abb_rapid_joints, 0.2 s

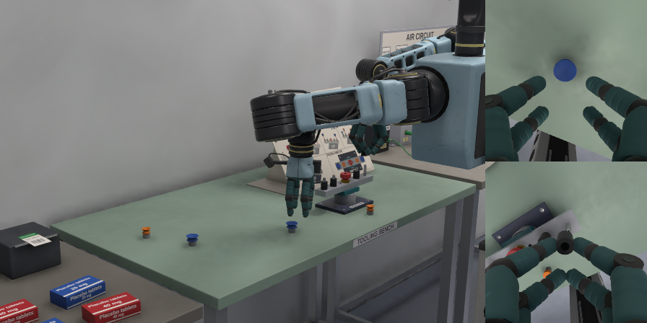R joints 109 46 -111 121 -82 77 12, 394 -141 149, 0 0 -100, -50 -86 0, 12, tips 19 -15 131, 19 13 131, -19 7 128, -19 -8 129. L joints 82 63 -99 128 -103 79 6, 363 201 66, 0 -1 -100, 49 -87 1, 39, tips 19 27 131, 19 -28 131, -19 -27 131, -19 27 131. Torso joints 736. Base. Camera -648 1492 602, 66 -71 -25, -73 -68 0
T_ROB_R: MoveAbsJ [109.2,46.0,-111.1,121.0,-82.2,77.2,11.8], vmax, fine, tool0;
T_ROB_R: g_MoveTo 12.1;
T_ROB_R: Set_thumb [18.6,-15.0,131.0];
T_ROB_R: Set_index [18.6,13.3,131.4];
T_ROB_R: Set_middle [-18.6,7.3,128.4];
T_ROB_R: Set_ring [-18.6,-7.7,128.7];
T_ROB_L: MoveAbsJ [81.5,62.6,-98.7,128.1,-103.3,79.3,6.4], vmax, fine, tool0;
T_ROB_L: g_MoveTo 39.1;
T_ROB_L: Set_thumb [18.6,27.3,130.7];
T_ROB_L: Set_index [18.6,-28.0,130.8];
T_ROB_L: Set_middle [-18.6,-27.2,130.6];
T_ROB_L: Set_ring [-18.6,27.1,131.3];
Set_torso [736.0];
Set_base [0.0,0.0,0.0];

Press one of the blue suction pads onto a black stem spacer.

T_ROB_R: MoveAbsJ [109.6,46.4,-111.3,121.6,-82.2,77.1,9.5], vmax, fine, tool0;
T_ROB_R: g_MoveTo 0.0;
T_ROB_R: Set_thumb [18.6,-9.3,129.1];
T_ROB_R: Set_index [18.6,3.9,128.0];
T_ROB_R: Set_middle [-18.6,6.4,128.4];
T_ROB_R: Set_ring [-18.6,-7.3,128.3];
T_ROB_L: MoveAbsJ [81.5,62.5,-98.8,128.1,-103.4,79.3,6.4], vmax, fine, tool0;
T_ROB_L: Set_index [18.6,-28.4,130.8];
T_ROB_L: Set_middle [-18.6,-26.7,130.7];
T_ROB_L: Set_ring [-18.6,26.9,131.0];
